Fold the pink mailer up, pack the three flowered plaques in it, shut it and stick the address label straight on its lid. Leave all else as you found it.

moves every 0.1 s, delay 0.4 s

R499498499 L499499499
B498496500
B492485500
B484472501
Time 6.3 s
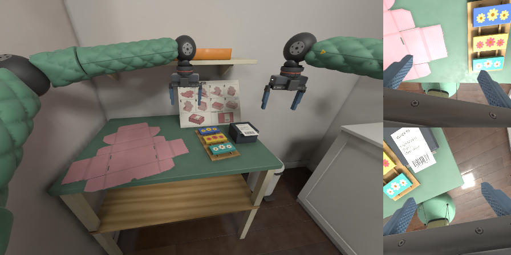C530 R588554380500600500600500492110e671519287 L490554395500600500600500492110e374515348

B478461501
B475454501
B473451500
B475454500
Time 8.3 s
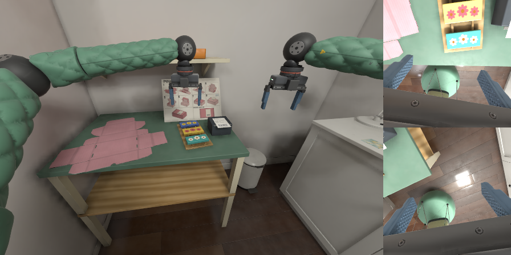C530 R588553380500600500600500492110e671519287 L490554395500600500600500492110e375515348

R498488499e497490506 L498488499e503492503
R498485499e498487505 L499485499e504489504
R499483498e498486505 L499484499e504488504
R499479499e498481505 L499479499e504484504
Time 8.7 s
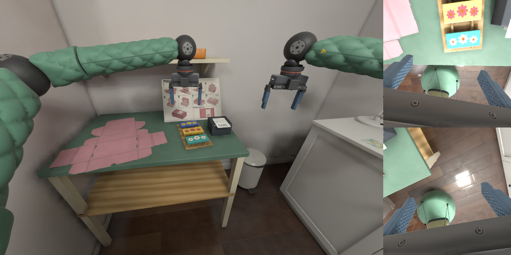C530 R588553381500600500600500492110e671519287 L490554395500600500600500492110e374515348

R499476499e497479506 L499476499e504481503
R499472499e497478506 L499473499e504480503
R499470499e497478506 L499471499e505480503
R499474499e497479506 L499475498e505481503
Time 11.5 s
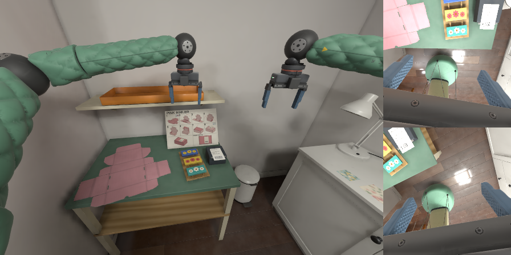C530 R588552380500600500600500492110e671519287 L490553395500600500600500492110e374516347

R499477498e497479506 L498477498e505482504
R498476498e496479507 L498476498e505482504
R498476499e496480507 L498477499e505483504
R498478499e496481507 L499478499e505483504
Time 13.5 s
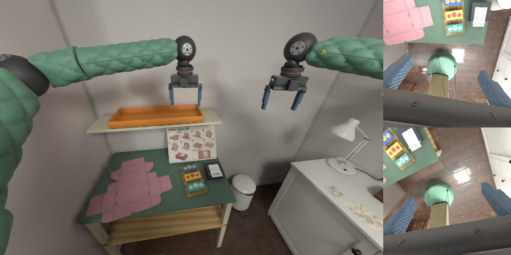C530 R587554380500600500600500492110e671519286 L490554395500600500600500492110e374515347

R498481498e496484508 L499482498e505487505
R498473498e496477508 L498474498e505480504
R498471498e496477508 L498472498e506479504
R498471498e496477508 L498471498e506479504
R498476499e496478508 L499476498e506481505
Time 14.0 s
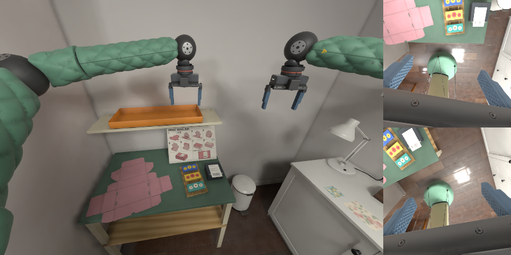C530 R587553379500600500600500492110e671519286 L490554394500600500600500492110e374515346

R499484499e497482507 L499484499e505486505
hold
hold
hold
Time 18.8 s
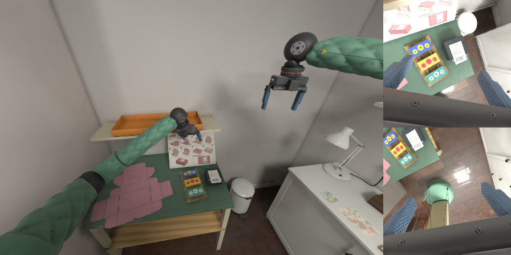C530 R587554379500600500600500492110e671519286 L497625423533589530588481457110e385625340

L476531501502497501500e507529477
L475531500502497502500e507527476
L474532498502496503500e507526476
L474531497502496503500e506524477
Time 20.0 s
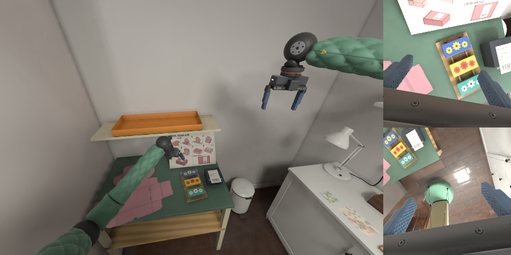C530 R587554380500600500600500492110e671519286 L468665424522589540594491468110e387661307

L481518492500498503500e504509487
L482516493500498502500e504508489
L484514493500498502500e504507491
L486512494500499502500e504505493
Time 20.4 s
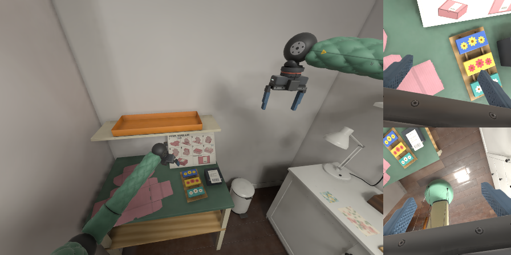C530 R588553380500600500600500492110e671519286 L459676421517590541596495472110e387667298

L489509495500499502500e504503495
L491507495500499502500e504502498
L493505496e504502499
L494502497
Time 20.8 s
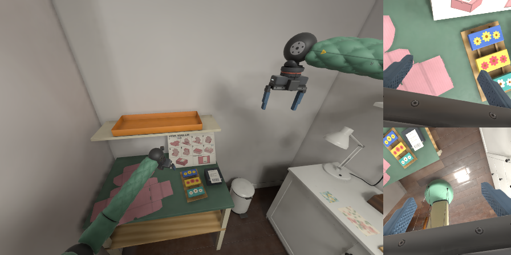C530 R588553380500600500600500492110e671519286 L452683419513590541597498474110e387671291

hold
L498499499
hold
hold
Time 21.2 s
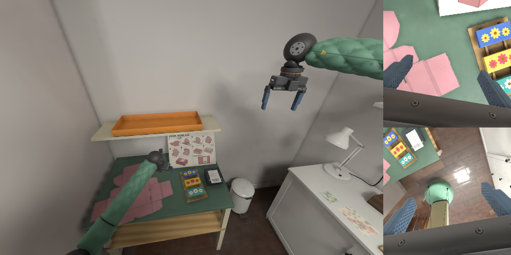C530 R588554380500600500600500492110e671519287 L449686417511591541597500475110e387673287

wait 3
L499498498
hold
L498498498
hold
hold
B500500501
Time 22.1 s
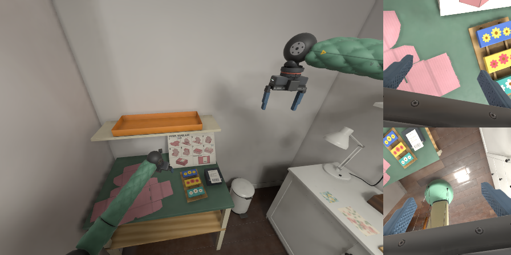C530 R588554380500600500600500492110e671519287 L449686417511591541597500475110e387673287

B500498508
B500495521
B499492536
L499499500 B499490548
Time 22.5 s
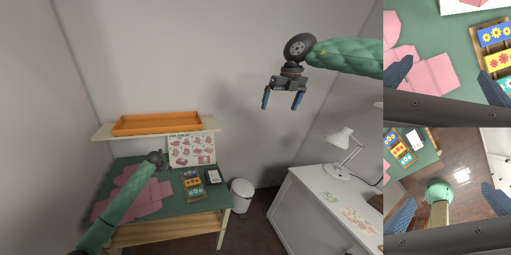C530 R588554380500600500600500492110e671519287 L448686417511591541597500475110e386673287

B500488559
B500486568
B500485574
B500485575
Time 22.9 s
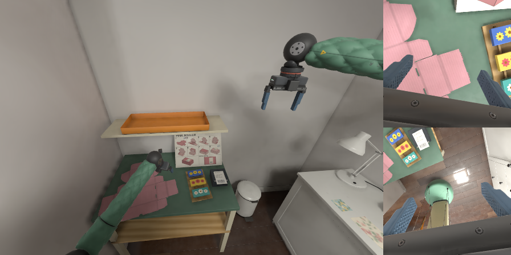C530 R587554380500600500600500492110e671519284 L448686417510591541597500475110e387673289

B500485576
B499486571
B499487566
B500489555
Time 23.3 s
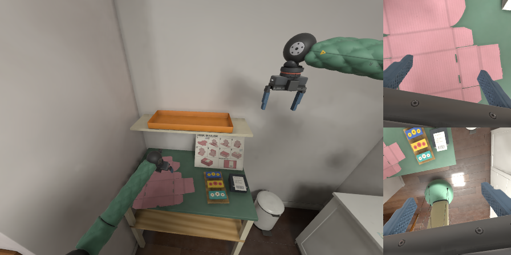C530 R587554380500600500600500492110e672519281 L448686417511591541597500475110e388673290

B500491544
B499493532
B499497516
hold
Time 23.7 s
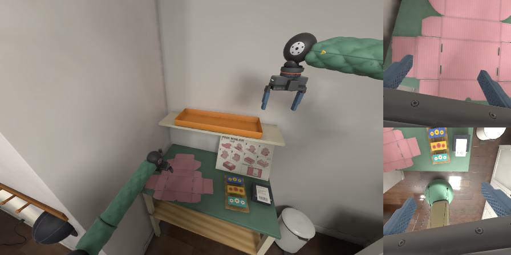C530 R588554380500600500600500492110e671519286 L449686417511591541597500475110e387673287

hold
hold
hold
hold
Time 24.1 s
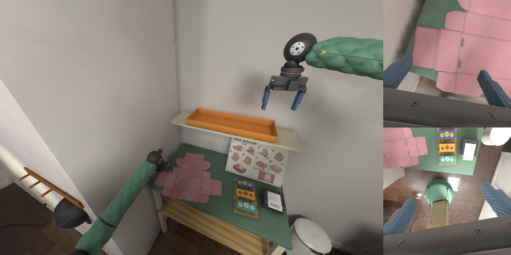C530 R588554380500600500600500492110e671519286 L449686417511591541597500475110e387673287

B500500500
hold
R497499498
R495501499500501501500
R493503500500502502500
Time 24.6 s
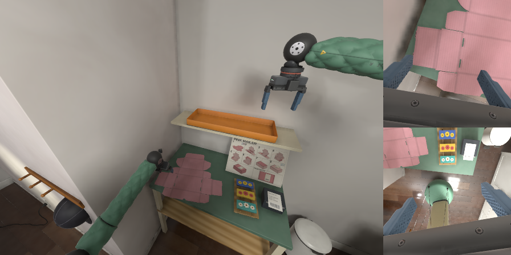C530 R588554380500600500600500492110e671519287 L449686417511591541597500475110e387673287

R491504501500502503500
R488506502500502504500
R486508503500503505500
R484510503501504505500
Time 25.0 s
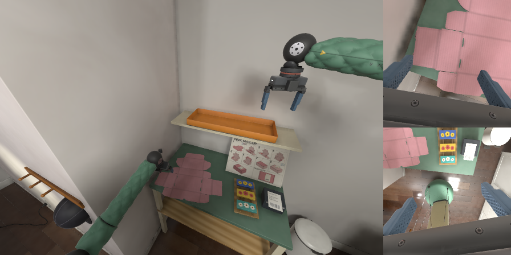C530 R587554380499600500600501492110e671519287 L449686417511591541597500475110e387673287

R482511503500505506500
R480511503500505507500
R478513503500506508500
R476514503499507509500
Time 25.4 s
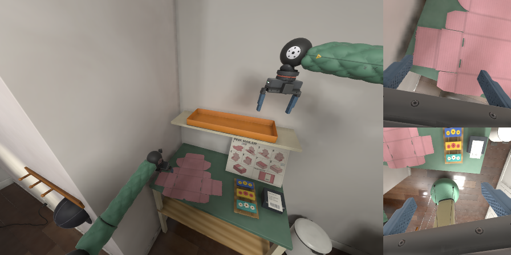C530 R583557381494600500599506488110e670521289 L449686417511591541597500475110e387673287

R474516503498507510500
R472516503498508510500e495518516
R470517503498509511500e495520516
R468516503497510512500e494521517
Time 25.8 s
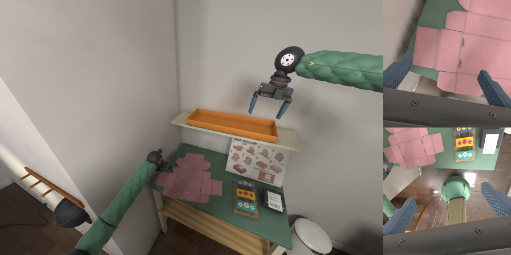C530 R574564384482598501596517479110e670525292 L449686417511591541597500475110e387673287

R467516503496510513500
R466516503495511514500
R465517502494512514500
R465515502493513515500
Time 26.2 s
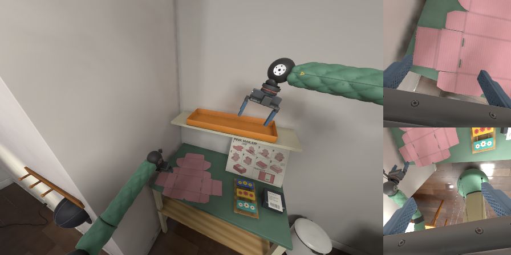C530 R563571386468595500589531467110e669532296 L449686417511591541597500475110e387673287

R464515502492514515500e494528515
R464515502491514516500e493530515
R464514502490515517500e493531514
R465512502489515517500e493531513
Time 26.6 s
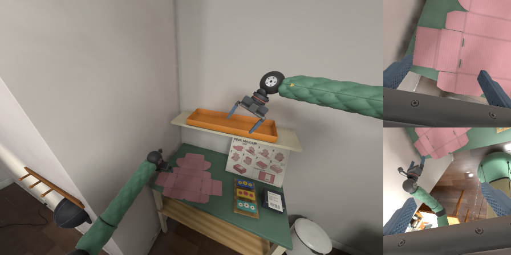C530 R551578387452588500577542453110e668538299 L449686417511591541597500475110e387673287

R465512502487516518500e491532514
R466512502486516518500e492533512 Le504499505
R468510503484517518500e491534511
R470509503483517518500e492535509 Le503499505
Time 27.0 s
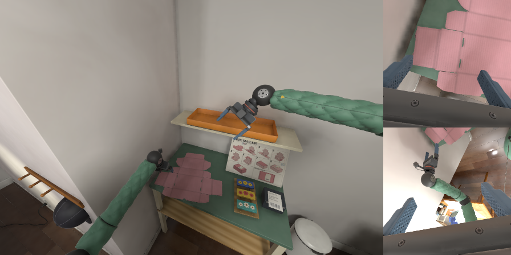C530 R536584389434575501555549433110e667548303 L449685417511591541597500475110e387673287

R472509504482517519500e491538508
R474510505481517519500e491539507
R477508506480517519500e491538505
R480510507479517519500e492538503
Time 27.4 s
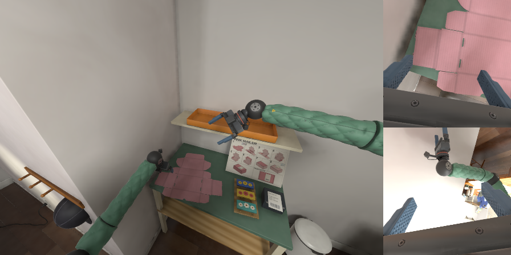C530 R521591391416554505521541411110e664564307 L449687417511591541597500475110e387673286

R484510507479517520500e491540501
R486511508478517520500e490543500
R489512509477517520500e490544498
R492514510476517520500e489543497
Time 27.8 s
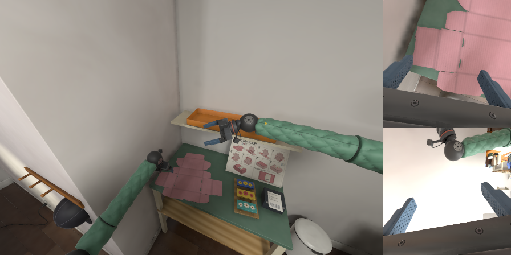C530 R512594393407535513493519402110e663574308 L449686417511591541597500475110e387673287

R496516510476517521500
R499517510476516521500
R502520509476516521500
R505522509476516520500
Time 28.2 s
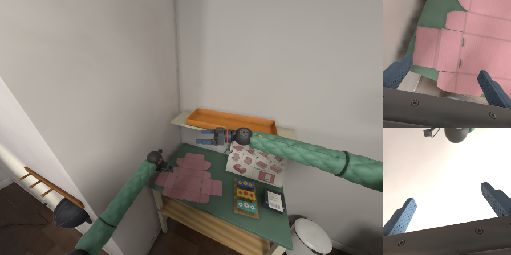C530 R506600398406513531467476409110e660591306 L449686417511591541597500475110e387673287

R507524508477517520500e489540488
R509526508477517521500e488539488
R511528507477517522500
R514529508476518523500
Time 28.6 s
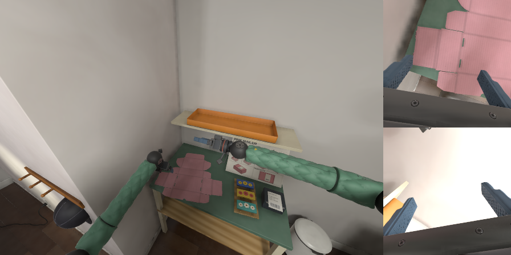C530 R506607402412501548461440430110e658603303 L449686417511591541597500475110e387673287

R516530508476519524500e485536487
R518529510476520525500
R519530513474523528500e479536491
R519530515474524529500e475536494
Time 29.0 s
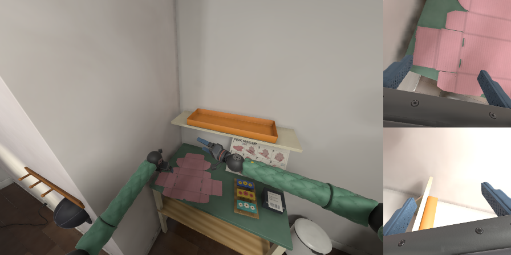C530 R511619406427496568472411464110e655618297 L449686417511591541597500475110e387673287

R519528515476524529500e473533497
R518527513477524529500e471532499
R517528511477525529500e469531501
R516529507477525527500e468528502
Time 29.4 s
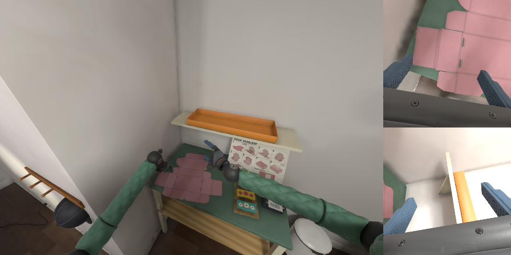C530 R519632411451502587504400504110e649633291 L449686417511591541597500475110e387673287

R514529503478524525500e468525502
R511529498480523523500e468524501
R508529494481522521500e470522501
R507529491481522521500e470521501
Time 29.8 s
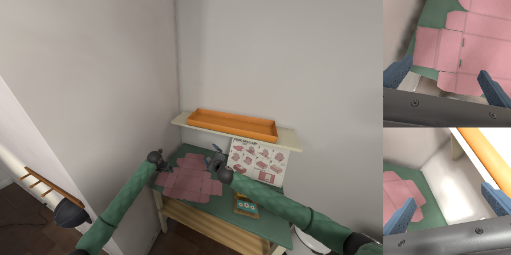C530 R527645417478519596550418527110e639645289 L449686417511591541597500475110e387673287

R505528488482521518500e472519500
R503528485483520516500e473518499
R501526483484518514500e475516498
R500523482485516513500e477514498
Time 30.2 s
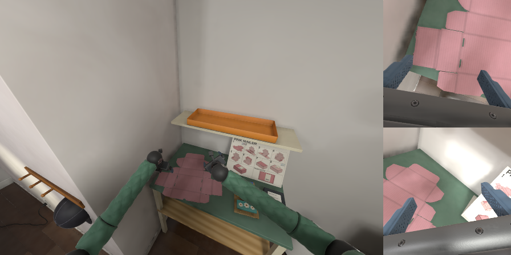C530 R532658417499544590583450526110e628656287 L449686417511591541597500475110e387673287

R500522481485515512500e478513498
R499519481486514510500e480511499
R498516482488513509500e481509499
R498514483489511507500e483508499
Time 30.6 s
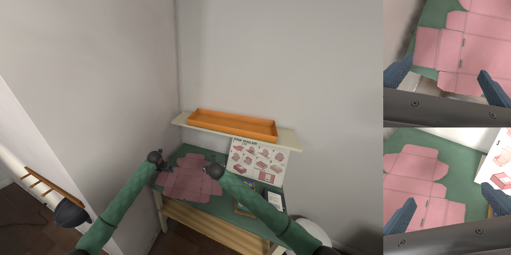C530 R534672410509568573598480506110e616665285 L449686417511591541597500475110e387673287

R499511484490510506500e485507500
R498510485491508505500
R498508488493507504500
R499505490494505503500
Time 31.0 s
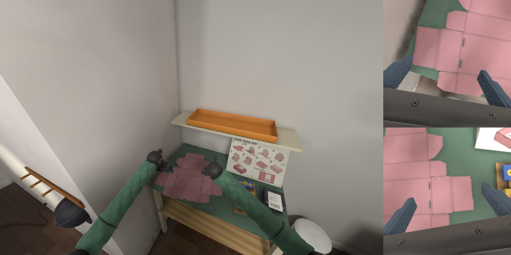C530 R533680404511581558599493491110e610668283 L449686417511591541597500475110e387673287

R499503492495504502500
R500502494497503502500
hold
R501499498
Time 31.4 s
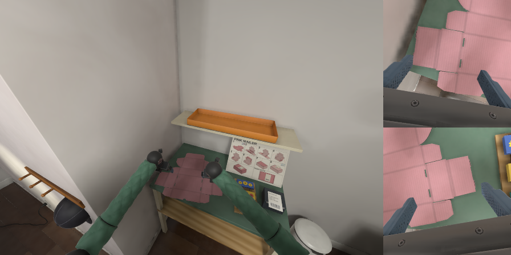C530 R532684398511588546598499479110e606672281 L449686417511591541597500475110e388673287

hold
hold
hold
hold
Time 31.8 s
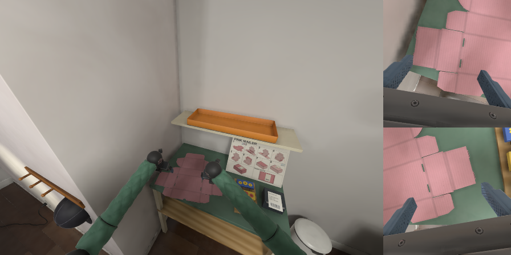C530 R532686396510591541597500475110e603673280 L449686417511591541597500475110e388673287

R501498499
R501497498
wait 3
R505506518496499501460 L496506496496499501460
R508514538492498502460e488487533 L492513493492498502460
R509518548490498502460 L490518492490498502460
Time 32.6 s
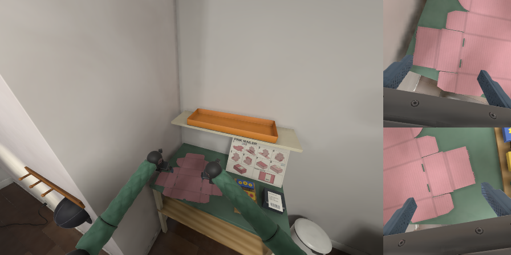C530 R532686396510591541597500475110e604673280 L449686417511591541597500475110e388673287

R508518546490498502460 L491518492490498502460
R508516545490498502460 L491516491490498502460
R508515546490498502460 L490516490490498503460
R509516545491498502460 L490516491490498503460
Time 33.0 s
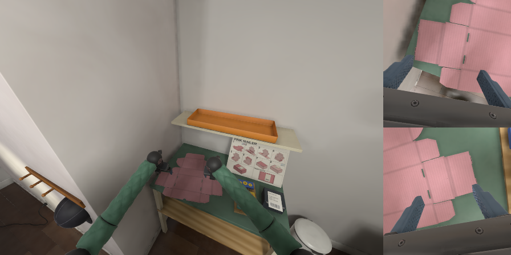C530 R534690407508594534597500477072e602671287 L447690416508594534597500477097e387673288

R508515542492498503470 L491515491491498502471
R506508526495499502500 L495509494494498501500
R503501509
R501498499500500500500
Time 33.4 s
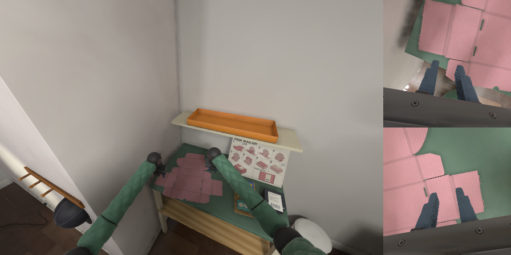C530 R537698426505598520598499480030e594663301 L443698412504598521598500479018e388672288

hold
hold
hold
hold
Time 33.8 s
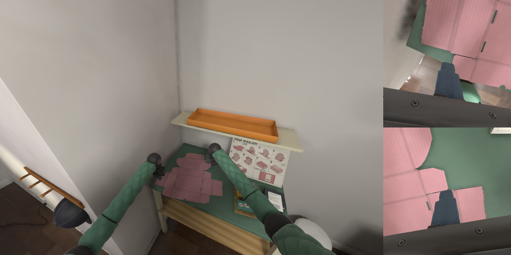C530 R539701435503599513598500481000e588657311 L441702410503599513598500482000e388672288

hold
hold
L502498499
L503498499
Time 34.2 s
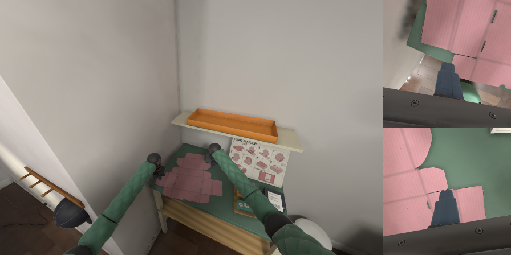C530 R539701435503599513598500481000e588657312 L440702411503599513598500482000e388672289

hold
L501498499
R501499499
R501502498 L501501499
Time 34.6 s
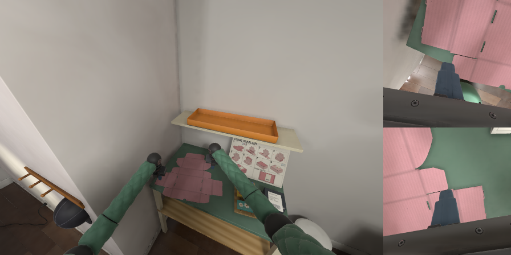C530 R539701435503599513598500481000e588657311 L441702410503599513598500482000e388672289

R503518497503500499500 L503518496496500501500
R505536495506500499500 L505536494492500502500
R506547493507500499500e501512486 L506546493490500502500
R505542494507500499500e499509489 L505541495492500502500
R504533496 L503532496495500501500
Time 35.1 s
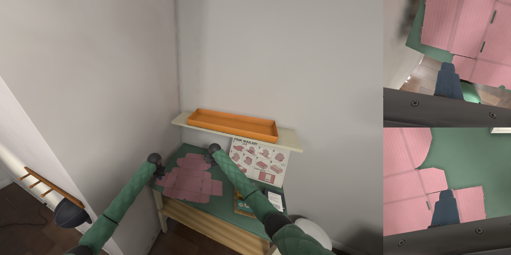C530 R539702435503599514598500481000e588657311 L441703411503599513598500482000e389672289

R502521498502500500500 L501520498
R500512499 L501513498
R500510497 L501509499
R500505499 L501504499
